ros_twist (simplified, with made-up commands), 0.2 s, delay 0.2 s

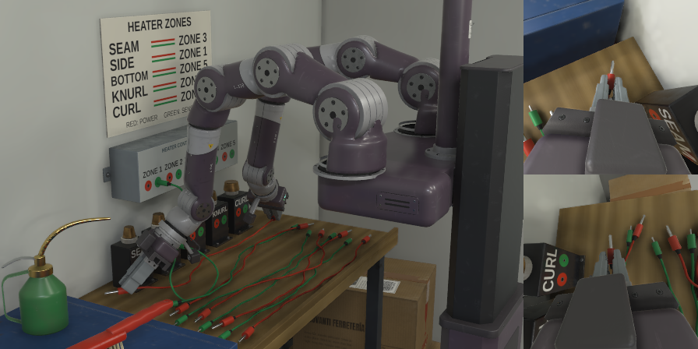R 499 -271 59, 20 -68 -71, -98 -21 -8, 13. L 533 273 47, 39 58 -71, 83 -56 0, 13. Base. Camera -485 1351 680, 52 -82 -26, -85 -53 -1

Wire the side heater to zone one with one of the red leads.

right_twist: {linear: {x: -0.146, y: 0.093, z: 0.037}, angular: {x: -0.04, y: 0.05, z: 0.65}}
right_gripper: {position: 0.000}
left_twist: {linear: {x: -0.137, y: -0.023, z: 0.023}, angular: {x: 0.00, y: 0.00, z: -0.28}}
left_gripper: {position: 0.000}
cmd_vel: {linear: {x: 0.000, y: 0.000}, angular: {z: 0.00}}
